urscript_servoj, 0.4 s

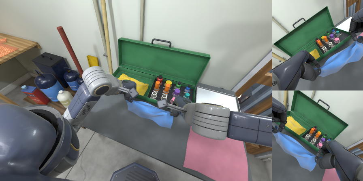R joints 29 92 -90 128 54 -84 99, 378 -25 153, -1 15 -99, 100 9 0, 0, tips 16 49 121, 15 64 124, 6 45 63, -10 43 56, -22 42 51. L joints 55 41 -59 135 40 -107 36, 384 164 152, -1 -15 -99, -99 10 0, 0, tips 14 -40 123, 16 -55 124, 6 -45 62, -11 -43 56, -22 -42 51. Torso joints 612. Base. Head 22 50. Camera 105 30 588, 59 24 -77, 38 -93 0
servoj([0.5109, 1.6120, -1.5741, 2.2381, 0.9376, -1.4715, 1.7332]) # right
rq_move(255) # right
set_thumb([0.016, 0.049, 0.121]) # right
set_index([0.015, 0.064, 0.124]) # right
set_middle([0.006, 0.045, 0.063]) # right
set_ring([-0.010, 0.043, 0.056]) # right
set_little([-0.022, 0.042, 0.051]) # right
servoj([0.9675, 0.7086, -1.0309, 2.3561, 0.7006, -1.8632, 0.6250]) # left
rq_move(255) # left
set_thumb([0.014, -0.040, 0.123]) # left
set_index([0.016, -0.055, 0.124]) # left
set_middle([0.006, -0.045, 0.062]) # left
set_ring([-0.011, -0.043, 0.056]) # left
set_little([-0.022, -0.042, 0.051]) # left
set_torso([0.612])
set_base([0.000, 0.000, 0.0000])
set_head([0.3855, 0.8723])

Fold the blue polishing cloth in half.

servoj([0.3041, 1.6149, -1.5755, 2.1055, 0.9428, -1.5144, 1.7771]) # right
set_thumb([0.018, 0.063, 0.113]) # right
set_index([0.018, 0.045, 0.117]) # right
set_middle([0.006, 0.044, 0.063]) # right
set_little([-0.021, 0.042, 0.051]) # right
servoj([1.2029, 0.7577, -1.0378, 2.3009, 0.8755, -1.7735, 0.4716]) # left
set_thumb([0.018, -0.060, 0.114]) # left
set_index([0.021, -0.034, 0.114]) # left
set_little([-0.022, -0.041, 0.051]) # left
set_torso([0.611])
set_base([0.000, 0.000, -0.0001])
